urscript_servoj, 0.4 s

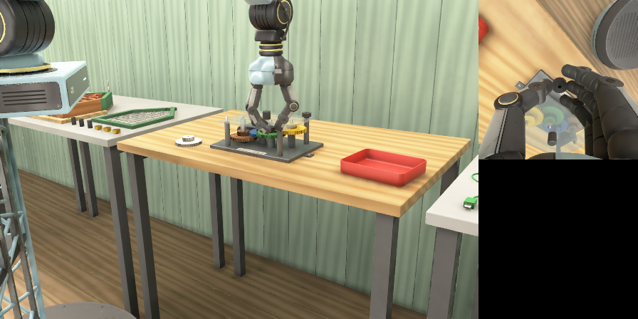R joints 27 41 37 115 -40 37 -136, 646 23 117, -1 0 -100, -99 13 1, 21, tips 0 -21 176, 30 14 176, 0 24 179, -30 14 177. Torso joints 545. Base. Camera 354 -1092 387, 17 94 -30, 98 -19 -3
servoj([0.4689, 0.7215, 0.6375, 2.0091, -0.6964, 0.6499, -2.3805])
rq_move(219)
set_thumb([0.000, -0.021, 0.176])
set_index([0.030, 0.014, 0.176])
set_middle([0.000, 0.024, 0.179])
set_ring([-0.030, 0.014, 0.177])
set_torso([0.545])
set_base([0.000, 0.000, 0.0000])

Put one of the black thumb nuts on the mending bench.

servoj([0.5010, 0.8375, 0.5613, 1.9282, -0.7679, 0.6073, -2.4337])
rq_move(244)
set_thumb([0.000, -0.011, 0.172])
set_index([0.030, 0.013, 0.176])
set_middle([0.000, 0.010, 0.174])
set_ring([-0.030, 0.013, 0.176])
set_base([0.000, 0.000, 0.0002])
